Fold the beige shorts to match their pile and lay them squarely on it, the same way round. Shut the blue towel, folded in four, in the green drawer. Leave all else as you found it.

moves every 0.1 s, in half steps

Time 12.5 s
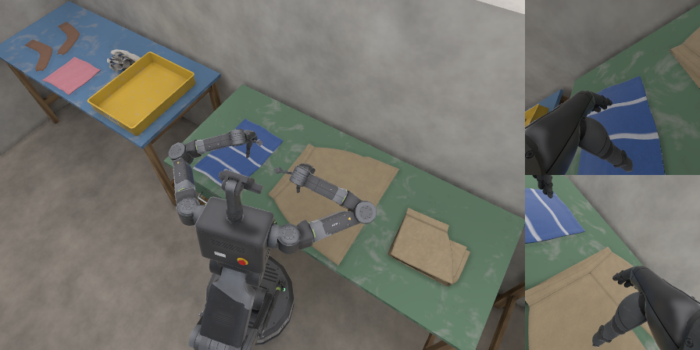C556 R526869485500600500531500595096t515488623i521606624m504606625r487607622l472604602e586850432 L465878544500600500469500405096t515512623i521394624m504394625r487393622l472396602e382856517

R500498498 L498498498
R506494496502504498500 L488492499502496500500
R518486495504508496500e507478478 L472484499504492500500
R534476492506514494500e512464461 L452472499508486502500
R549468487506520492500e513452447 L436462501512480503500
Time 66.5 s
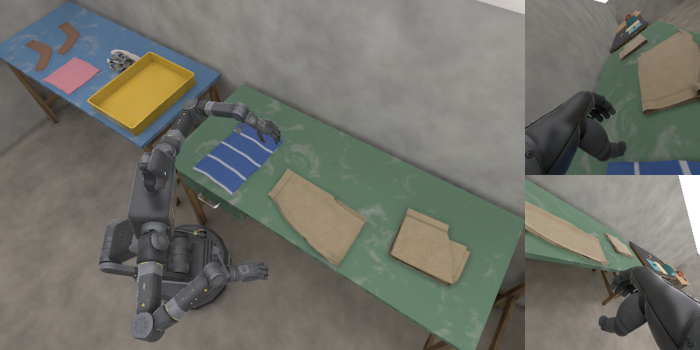C556 R474871376525597508592474528052t515513624i521580625m504580625r488581622l473583609e378851320 L490871546525597492408526529053t515487624i521420625m504419625r487419621l472417610e390855591

R499500526t500499500i500501500m500501500r500501500l500501500 L504504496500504500500t500501500i500499500m500499500r500499500l500499499
R501500552500502502500t500497500i500503500m500503500r500503500l500503500 L513508491500506502500t500503500i500497500m500497500r500497500l500497500
R502500570500504502500 L519514487500510502500
R504500576500506502500 L521514485500514502500
R502500580498506502500 L519514485500516502500
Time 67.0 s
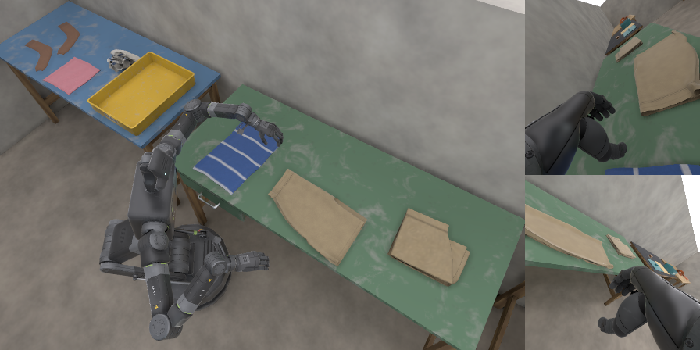C556 R474871387524597507593475526057t515511624i521583625m504583625r488583622l473586609e393865324 L493873544523597491410525535058t515490624i521417625m504417625r487417621l472414610e393857590

R501498588498506502500 L519512485500516504500
R501498590498506502500 L521514485502516504500
R501498594500504502500 L523516485502518504500
R501498596500504502500 L523516483500518504500
R503500596500506502500 L523516483500516504500
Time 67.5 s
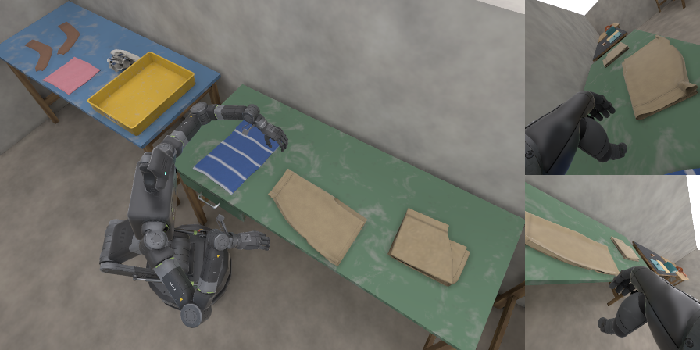C556 R475871407523597506595477522057t515511624i521583625m504583625r488584622l473586609e418873340 L498877541519598489414522547058t515490624i521417625m504417625r487416621l472414610e401859586

R503500594500506502500 L521516483500516502500
R503500594500506502500 L521516483500516502500
R503502594500506502500e570486584 L523516483500516504500
R503506594500506502500e560468573 L523514481502516504500
R505510590500506502500e551456563 L521514481502516502500
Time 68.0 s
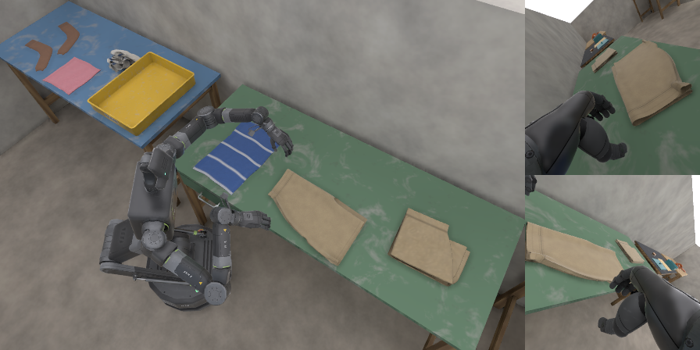C556 R476872433521598504596479517057t515511624i521583625m504583625r488584622l473586609e437871360 L504882536513598486422519560058t515490624i521417625m504417625r487416621l472414610e410861581

R507514591500504502500e545466566 L521514481500516502500
R511520589502504504500e538486574 L521516483500518504500
R513526589504506504500e532502580 L523516481500518504500
R515530587504506504500 L523516481502516504500
R515530587504506502500 L521516481502516502500
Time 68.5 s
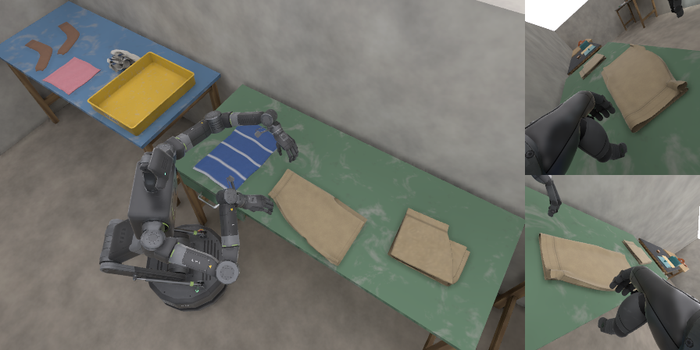C556 R479877455518598504598482512057t515511624i521583625m504583625r488584622l473586609e446868379 L510886532508599485431516570058t515490624i521417625m504417625r487416621l472414610e419862574

R514532585504506502500 L517516481500516502500
R516534583506506502500e514498569 L517518483500516502500
R516536583506506504500e513478559 L513520483500516504500
R518536577504506504500e513466555 L509524482502514502500
R516536571504506502500e507482554 L505526482
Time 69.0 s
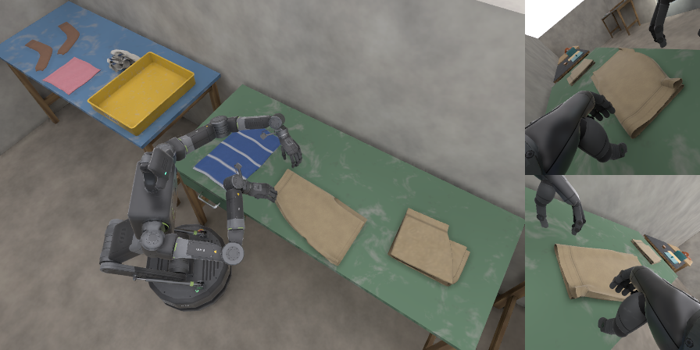C556 R484886476515599506599485506057t515511624i521583625m504583625r488584622l473586609e450865396 L514891528503599484441515579058t515490624i521417625m504417625r487416621l472414610e426863566

R517540563504504502500e501502554 L499530484
R515540553 L497526484500500500500
R514542543 L493526486
R512544535 L491526485
R511542527 L493524490
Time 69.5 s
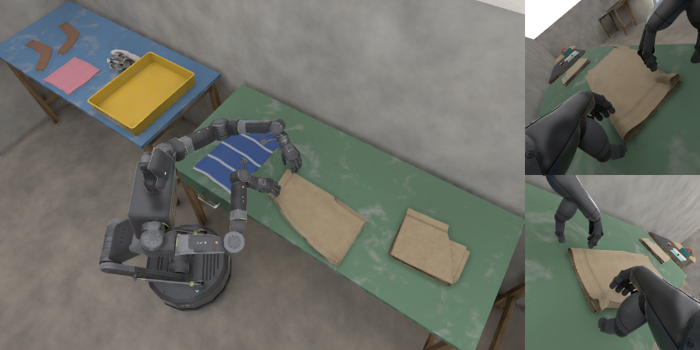C556 R488897489513599507599486504057t515511624i521583625m504583625r488584622l473586609e449868407 L513898524503599485442514580058t515490624i521417625m504417625r487416621l472414610e425867566

R507534514 L494522494
R502528504 L496522496
R500524498 L498522498
R498524498 L498524498
R498524498 L498524498
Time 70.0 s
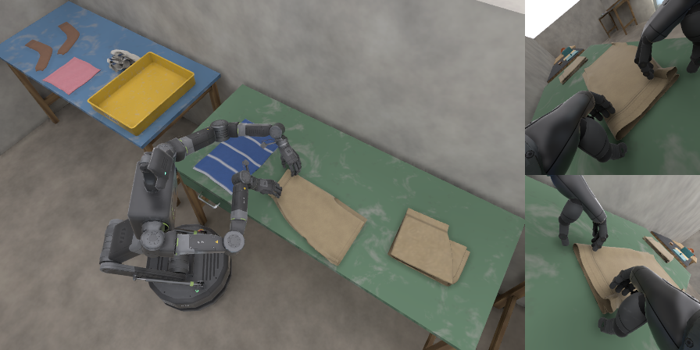C556 R489904492514599507599486504057t515511624i521583625m504583625r488584622l473586609e448872409 L513905524503599484442514580058t515490624i521417625m504417625r487416621l472414610e424870566

R498522498 L498522498
R498512498
L498508500
hold
Rt500499500
hold
R500504498500500498500t500506500i500495500m500495500r500495500l500496500 L498506498498500500500t500494500i500506500m500505500r500505500l501503500
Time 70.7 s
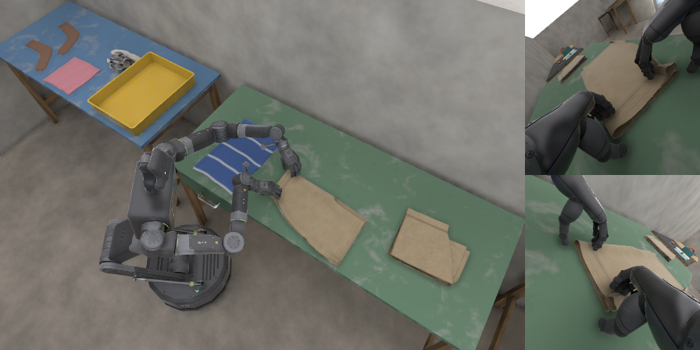C556 R489907492513599508599486504057t515511624i521583625m504583625r488584622l473586609e448873408 L513907524503599485442514580058t515490624i521417625m504417625r487416621l472414610e424871565

R502502498500500492500t500505500 L500506496494500496500
R504502498501502490500i500495500m500495500r500495500l500496500e502496498 L502504494490500493500m500505500r500505500l500503499
R506504498501502490500t500505500i500495500m500495500r500495500l500496500 L502506492i500505500m500505500r500505500l500503499
R508504498t500505500i500495500m500495500r500495500l500496500 L502508492492500496500i500505500m500505500r500505500l500503500
R508504498500500494500i500495500m500495500r500495500l500496500 L502508492494500496500t500495500m500505500r500505500l500506500
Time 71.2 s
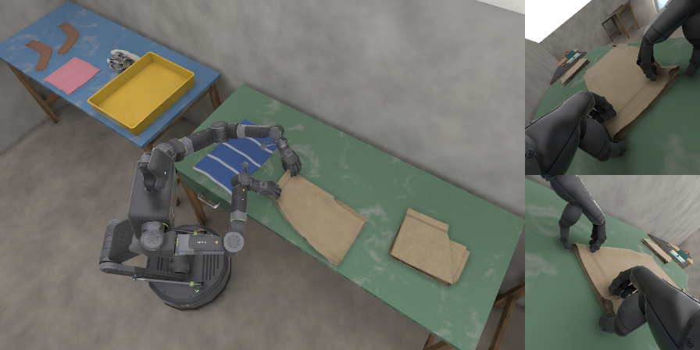C556 R489907492519598508598481504047t515514624i521575625m504575625r488576622l473579609e448873408 L513906523506598480442519579048t515487624i521425625m504424626r487424621l473420609e424873566

R508506498498500492500i500495500m500495500r500495500l500496500 L502508492494500496500i500504500m500505499r500505500l500506500
R506506498499500490500t500505500i500496500m500495500r500495500l500496500 L505510490492500496500i500504500m500506499r500505500
R506506496501500490500i500496500m500495500r500494500l500496500 L505510490492500496500t499495500m500505500r500505500l500505500e496508502
R508508496501500490500i500496500m500495500r500494500l500496500 L502510492492500494500t499495500i500504500m500504500r500505500l500505500e494508504
R508508496501500490500t500505500i500496500m500495500r500494500l500496500 L502510494490500493500i500504500m500504500r500505500l500505500
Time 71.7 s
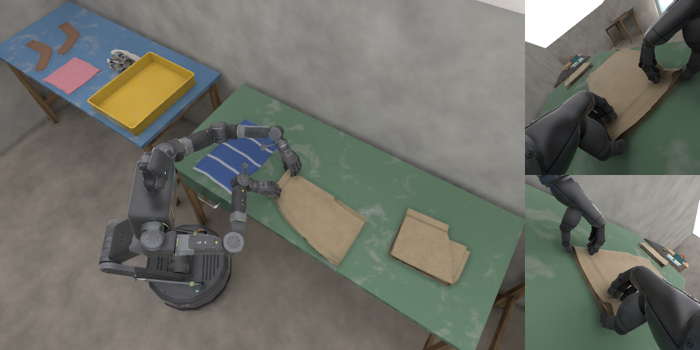C556 R491906492525597509597475504035t515518624i521569625m504568625r488568622l473573609e448873408 L514906521509597476443525578038t516484624i521431625m504431625r487432621l473428609e423873566

R508508498499500488500i500496500m500495500r500494500l500495500 L502512492488500493500t499495500m500505500r500505500l500505500
R508508498499502488500t499505500i500496500m500495500r500494500l500495500 L504512492490500493500t499495500i500504500m500505500r500505500l500505500
R508508498499502488500t499504500i500496500m500495500r500494500l500495500 L505512490490500493500i500504500m500505500r500505500l500505500
R508508496501500490500t499504500i500495500m500495500r500494500l500495500 Lt499496501m500505500r500505500l500505500
R508508496500500494500t499503500i500495500m500495500r500494500l500494500 L503512490496502496500t499497501i500504500m500505500r500505500l500505500
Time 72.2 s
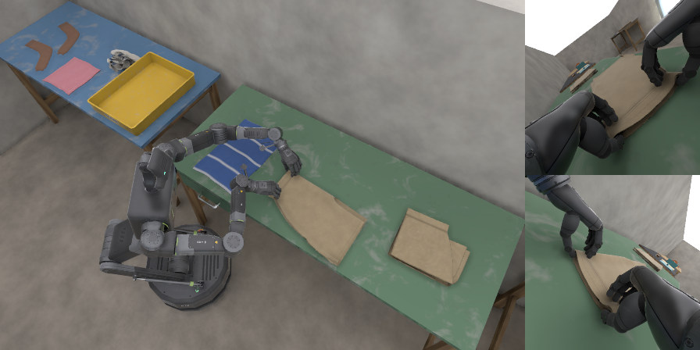C556 R493906492532594508594467504023t516524624i521563625m504561625r488560622l472566609e447874408 L515906520514594469444533576026t516477624i521436625m504437625r487439621l472435609e422876566

R508508496t499503501i500495500m500495500r500494499l500494500 L503512490t499497501i500504501m500505500r500505500l500505500
R508508498t499503501i500495500m500495500r500494499l500494500 L505512490t499496500i500504500m500506499r500505500l500505500
R508508498t499504501i500495500m500495500r500494500l500494500 L504512492t499495500i500505500m500506500r500505500l500505500
R508508498t499505500i500495500m500495500r500495500l500494500 L505510490t499495500i500506500m500506500r500505500l500505500
Rt499505500i500495500m500494500r500495500l500494500 Lt499496500m500506500r500505500l500505500
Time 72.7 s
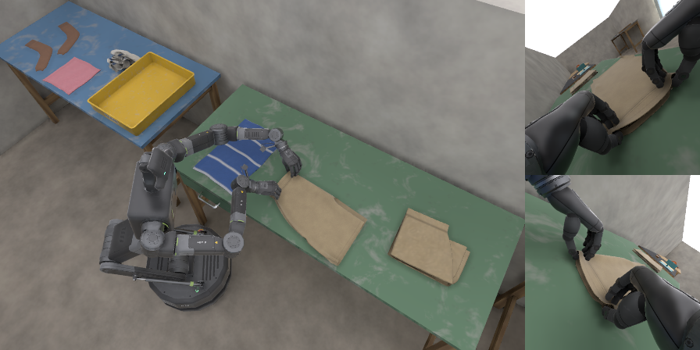C556 R494907492534594509594466504010t516530624i521556626m504554626r488551622l472557610e447874408 L516906519515594468445534576013t516470624i521442626m504444626r487446622l472443609e423876565

Rt499506500i500494500m500494500l500494500 Lt499496500i500506499m500507499r500505500l500505500
Rt499506500i500494499m500494499l501494500 Lt499495500i500507499m500507499r500505500l500505500
Rt499507500i500494499 Lt499495500m501507499l500505500
Rt500511497i499494498m501495497 Lt499496500i500505499m501503498
Rt501527490i498485494m501490495 Lt500489497i500505498m501507497
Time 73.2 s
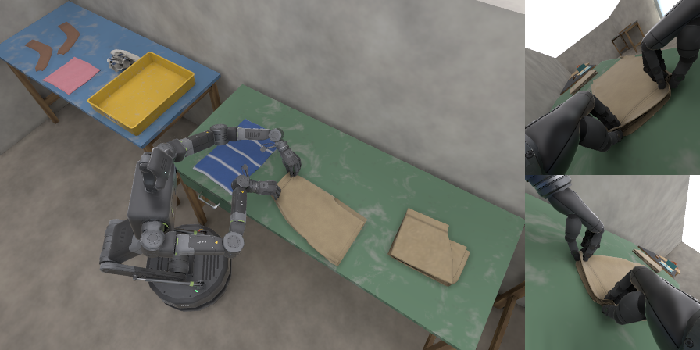C556 R495907492534594509594465504002t516533626i521550626m504550627r488547622l473549610e447874408 L516906518515594468445535576004t516468625i521450625m504448627r487453622l472451609e423877565

Rt504541479i497478489m502486492 Lt501473490i499513494m501512494
Rt505544476i498475487m502485492 Lt504460480i498520490m501516492
Lt504458477i497522488m502516491
Rm503487493 Li497523488
Li497524488m501515492
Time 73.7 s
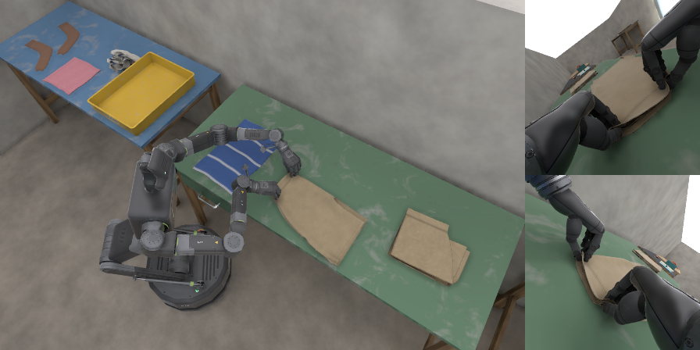C556 R495907492534593509594465504000t516535625i521550626m503549626r488547622l473549610e447874408 L516906518515593468445535576000t517464624i521450626m503451626r487454622l472451609e423877565

Lt504459477
Rm501486492 Li497525487
hold
Lt504459477i497525487
R500504498 L498506500
R500494498502502502500 L498498502500498502500
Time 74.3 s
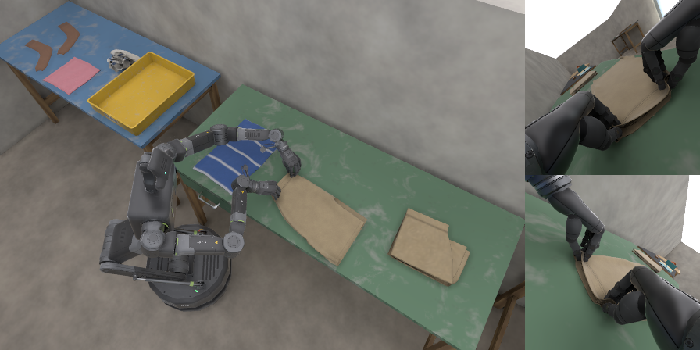C556 R495907492534594508594465503000t517535625i522550626m504549626r488547622l473549610e447874408 L516906518515593468445535576000t517464624i521450626m503451626r487454622l472451609e423877565

R500484498504504502500 L498486502500498504500
R500472498506506500500 L500474502
R500462498508508498500 L500462500498500504500
R500456496508508498500e506482500 L500456498498500504500
R502454496508508500500e506478500 L500452498498498504500
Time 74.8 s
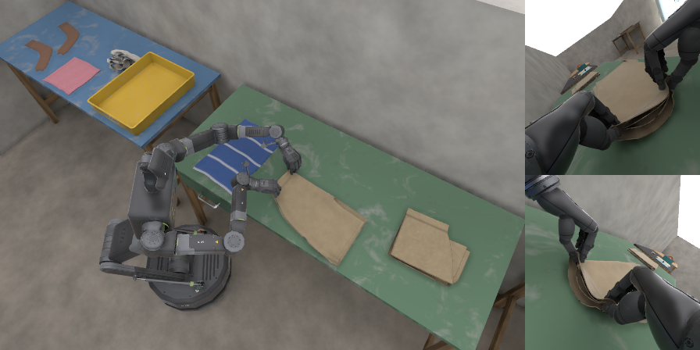C556 R496899492535593512594465496000t517536625i522550626m504549626r488547622l473549610e448872408 L517899518512593467443534575000t517463624i521450626m504455625r487454622l472451609e424874565

R504454494508508500500 L500454496498496504500
R504454494508508500500 L502452498496496504500
R502454494508506498500 L502454496498496504500
R504454494508506498500 L502452496498496502500
R504454492508506498500 L502454494498496502500
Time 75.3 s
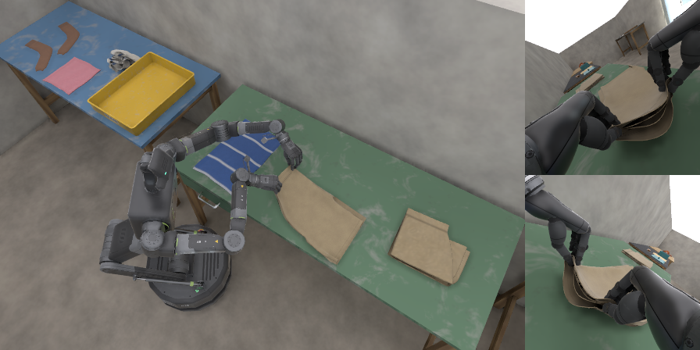C556 R497888491536592516593466488000t517536625i522550626m504549626r488547622l473549610e449868408 L517888518511593465440534572000t517463624i521450626m504455625r487454622l472451609e425869565

R504456492508506498500 L502456496498496504500
R502460494506506498500e504480500 L502462496498496504500e508476498
R502466494504506500500 L502464496
R502472496504504500500 L502470498498498502500
R502478496 L500476498
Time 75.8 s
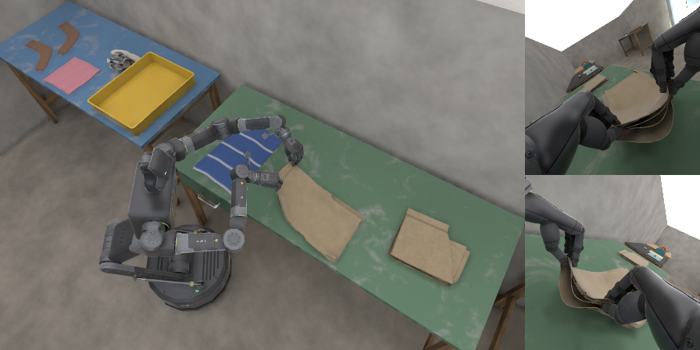C556 R498879490537591519593466483000t516536625i522550626m504549626r488547622l473549610e450864408 L518880517510593463437534570000t517463624i521450626m504455625r487454622l472451609e427864564

R500488496 L498488498500498500500
hold
L498498500
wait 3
R498498498 L498496498
L496496496
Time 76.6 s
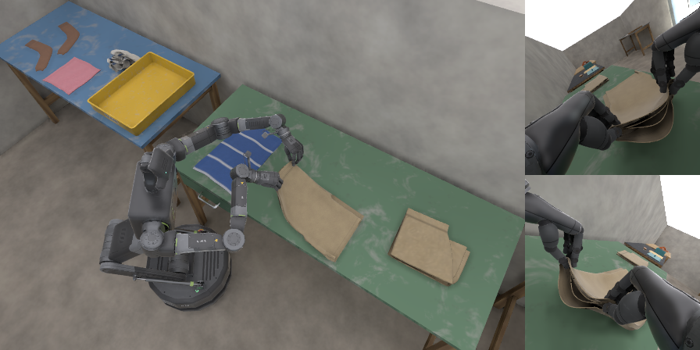C556 R499879490537591519592466483000t516536625i522550626m504549626r488547622l473549610e450863408 L518879517510593463437534570000t517463624i521450626m504455625r487454622l472451609e427864564

hold
hold
hold
R496496498 L498496500
R496488498502500498500e494506502 L498488498e502496492
R496476498e488510507 L498474498e503492484
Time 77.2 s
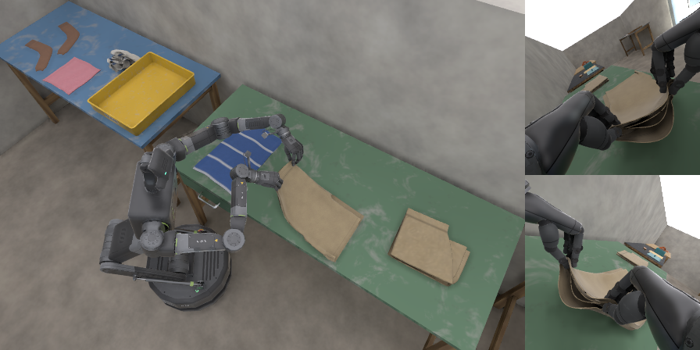C556 R498878489537591519592466483000t516536625i522550626m504549626r488547622l473549610e450863408 L518878517510593463437534570000t517463624i521450626m504455625r487454622l472451609e427863564

R496464498e479504513 L496460498e501480478
R496454498e475492517 L494454500500500498500e499470476
R496444500e473482517 L496444500e499458472
R496440500500500498500e473476519 L496440498e502452470
R498444498e475472515 L498442498e501448472
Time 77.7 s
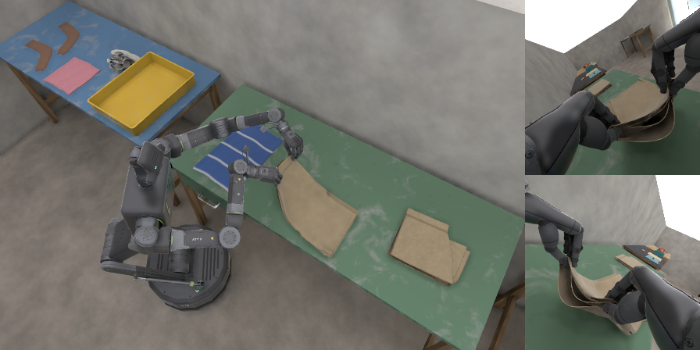C556 R498866489538591519592465483000t516536625i522550626m504549626r488547622l473548610e444861412 L518866517511592463437535569000t517463624i521450626m504455625r487454622l472451609e427856558

R498450498e477468513 L500450498e501448474
R498454498e479468511 L498454498e499448478
R500454498e479466511 L498454498e499448478
R498452498e479464511 L498452498e499446480
R498452498e481462511 L498452498e499444478
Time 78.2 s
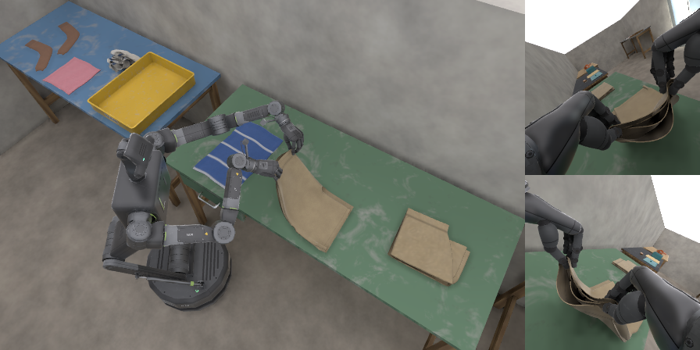C556 R498855489538590519592465483000t516536625i522550626m504549626r488547622l473548610e439853414 L518855517511592463437535569000t517463624i521450626m504455625r487454622l472451609e427843553

R498452498e481462511 L498452498e499444480
R498452498e481462511 L498452498e499444480
R498450498e483462513 L498450500e501442480
R498448498500500500500e483462513 L498450498e501440480
R498450500e483462515 L498450498e501442482
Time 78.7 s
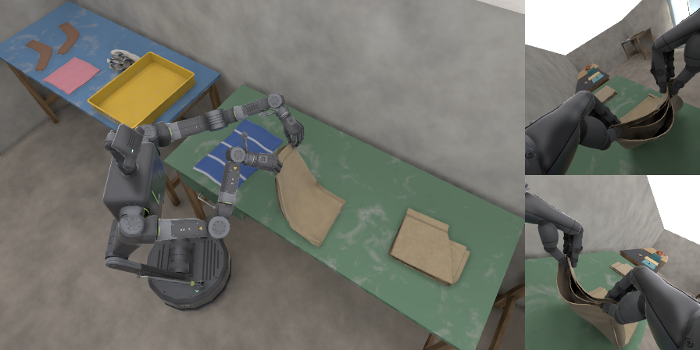C556 R498843489538591519592465483000t516536625i522550626m504549626r488547622l473548610e434843417 L518842517511592463437535570000t517463624i521450626m504455625r487454622l472451609e427829548

R498450498e483462515 L498450498500500502500e501442482
R498454498e483466515 L498452498e503444482
R498454498500500500500e483468515 L498454498e503446484
R498458500e483470517 L498458498e501450486
R498464498e481474515 L498464500e501456488
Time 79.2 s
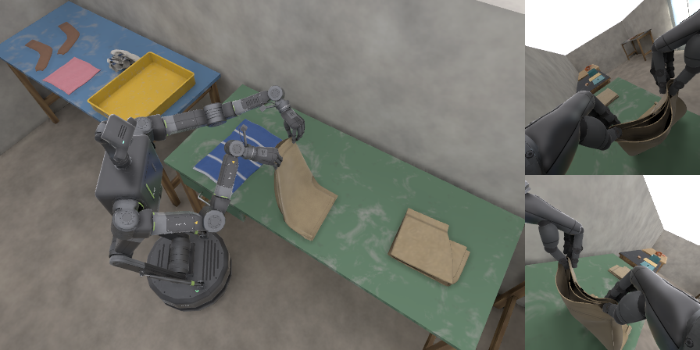C556 R498832489537591519592466483000t517536625i522550626m504549626r488547622l473548610e430835420 L518832517510592463437535569000t517463624i521450626m504455625r487454622l472451609e427816544

R498476498e481488517 L498474498e501470488
R498486498e485500517 Le503486490
R498496498e491506514
hold
hold
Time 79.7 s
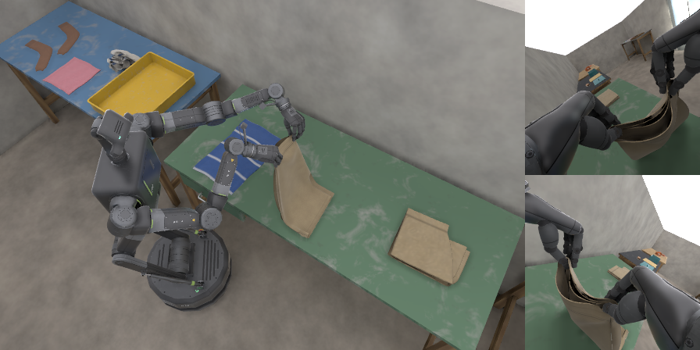C556 R499829489537591519592466483000t517536625i522550626m504549626r488547622l473548610e426834423 L518829517510592463437535569000t517463624i521450626m504455625r487454622l472451609e427812542

hold
hold
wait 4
R498482496e510486493 L498484498500498500500
R498470492502500500500e519472485 L496470498500496500500
R499458490504500500500e525462479 L494458496500494500500
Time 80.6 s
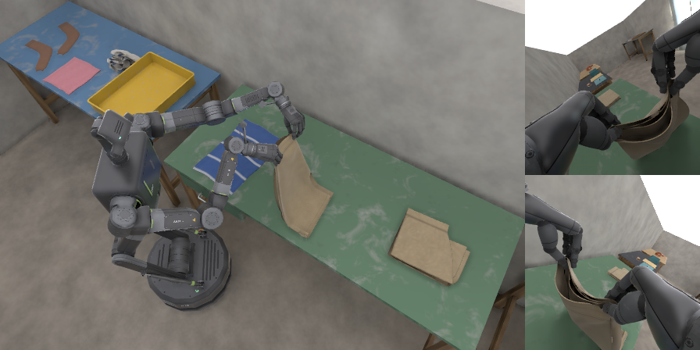C556 R499825489538591520592466482000t517536625i522550626m504549626r488547622l473548610e428832422 L518825517510592463436535568000t517463624i521450626m504455625r487454622l472451609e427812543

R499456490504502500500e523458477 L494454496500494502500
R499454490506502498500e523456477 L494452494498494502500
R497450490506500498500e521454477 L494448494498492502500
R497450488e519454477 L492450494500492502500
R497446490504500500500e519450479 L492448494500492502500
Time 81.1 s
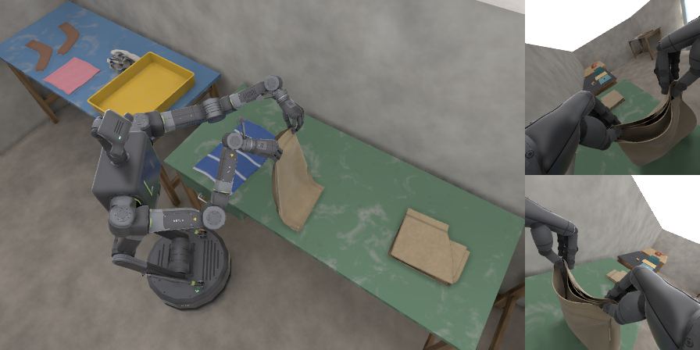C556 R499814487538589523592466480000t516536625i522550626m504549626r488547622l473548610e434821417 L517814516511592463431534564000t517463624i521450626m504455625r487454622l472451609e427809544

R499446488506500500500e517450479 L492448494498492500500
R499446486506500498500e515452477 L490446493498490500500
R499446484506498498500e514452471 L488446491498488502500
R499448482508494498500e512456467 L486448491498486502500
R499448480508492498500e508468468 L485448489496484502500
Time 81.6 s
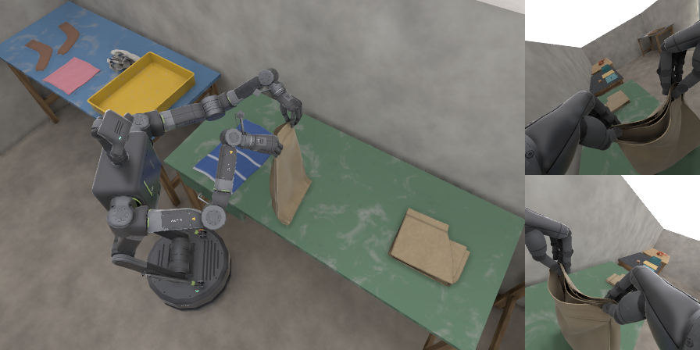C556 R499803484539588528592466480000t516536625i522550626m504549626r488547622l473548610e437810410 L516803514513592463425534557000t517463624i521450626m504455625r487454622l472451609e427806546

R497448480508492498500e505474474 L483446489496482502500
R497448478508492498500e503484476 L483450487496482502500
R497450478508492498500 L483450487496482502500
R497452476508490498500 L481452485496482502500
R497454476508490498500 L481454483498482502500
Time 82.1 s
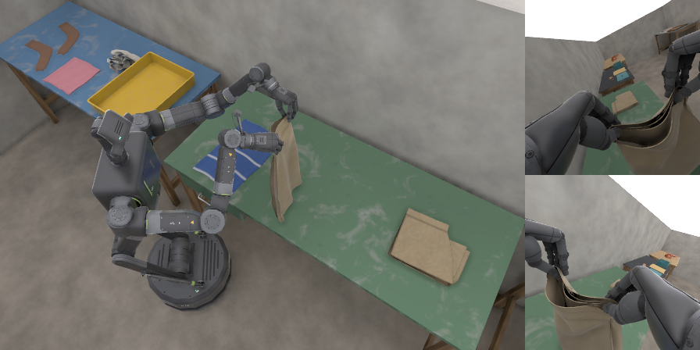C556 R499791480537585537593466484000t517536625i522550626m504549626r488547622l473548610e438805405 L512791512518591462417535544000t517463624i521450626m504455625r487454622l472451609e426806548

R497458472508490498500 L479458481498482502500
R498462470508490498500 L477462479498482502500
R496468468504486498500 L475468475498482502500
R496474466502484500500 L473474471500482500500
R496476464500482500500 L474478467500482500500
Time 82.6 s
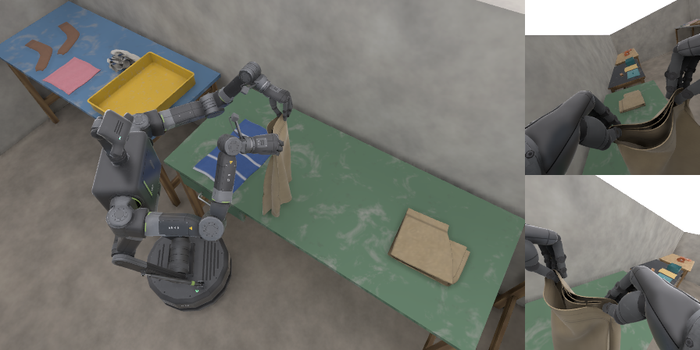C556 R499782472533583545594466494000t517535625i522550626m504549626r488547622l473548610e438804398 L507782506523590464410534528000t516463624i521450626m504455625r487454622l472451609e426805548

R496480462500480500500 L472482466500480500500
R494484462500480500500 L472484464500480500500
R496486462500480500500 L472486464500482500500
R496486462500482500500 L472486464500482500500
R496486464500482500500 L474488469500482500500
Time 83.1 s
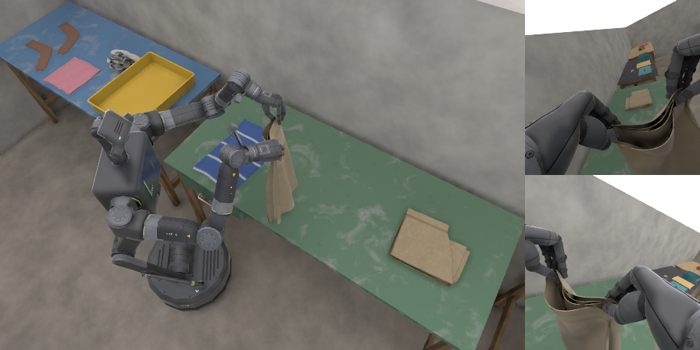C556 R498779463525583549594466509000t517535625i522550626m504548626r488547622l473548610e438805390 L501779498529590468407534513000t516463624i521450626m504455625r487454622l472451609e426805547

R496488468502484500500 L475488471500484500500
R495488472500484500500 L477490473500486500500
R495490474500488500500 L479490475500488500500
R495490478500492500500 L483490479500492500500
R497494486 L489494487
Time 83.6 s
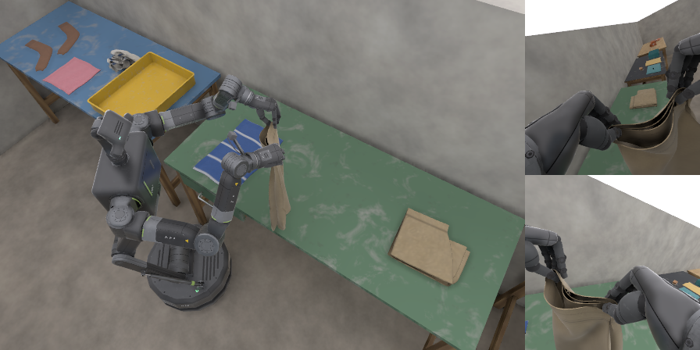C556 R498777457520583552592466519000t517535625i522550626m504548626r488547622l473548610e437805385 L497777492532590471406534503000t516463624i521450626m504455625r487454622l472451609e428804544

R496496494500498500500 L492496496
hold
hold
hold
hold
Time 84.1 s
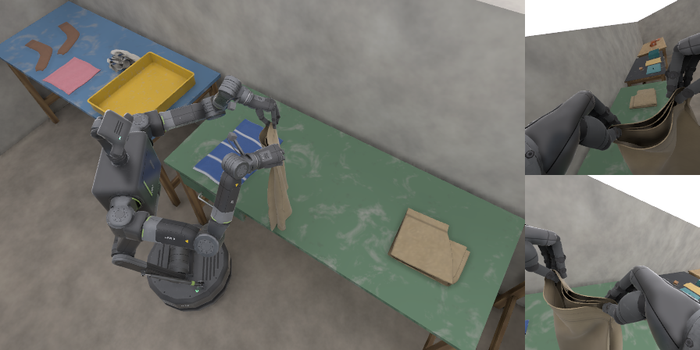C556 R498777457519583552592466520000t517535625i522550626m504548626r488547622l473548610e437805384 L496777492532590471406534503000t516463624i521450626m504455625r487454622l472451609e428804544

hold
L498498502
hold
hold
hold
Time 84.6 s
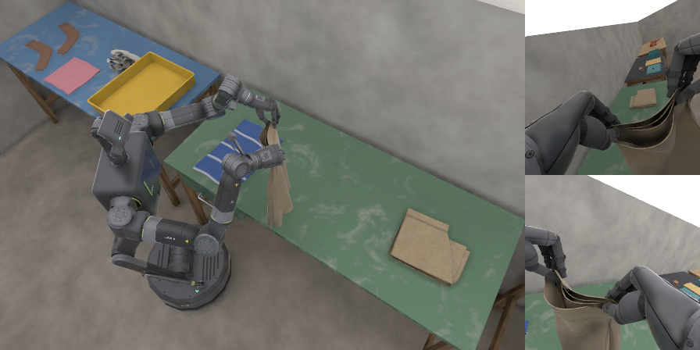C556 R498777457519583552592466520000t517535625i522550626m504548626r488547622l473548610e437805384 L496777492532590471406534503000t516463624i521450626m504455625r487454622l472451609e428804544

hold
hold
hold
hold
hold
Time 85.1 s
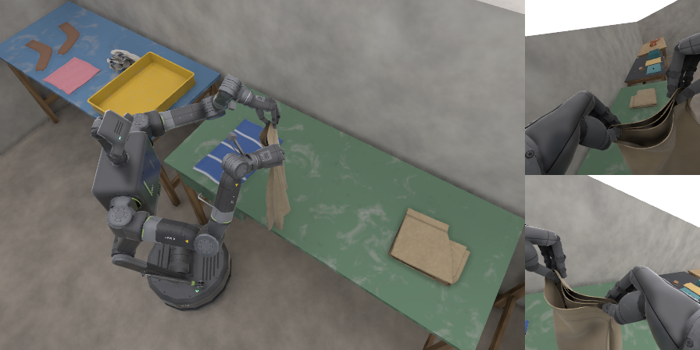C556 R498777457519583552592466520000t517535625i522550626m504548626r488547622l473548610e437805384 L496777492532590471406534503000t516463624i521450626m504455625r487454622l472451609e428804544

hold
hold
hold
hold
hold
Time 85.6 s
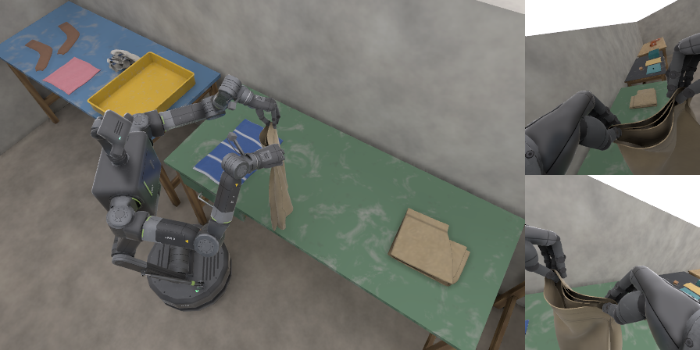C556 R498777457519583552592466520000t517535625i522550626m504548626r488547622l473548610e437805384 L496777492532590471406534503000t516463624i521450626m504455625r487454622l472451609e428804544

hold
hold
hold
hold
hold
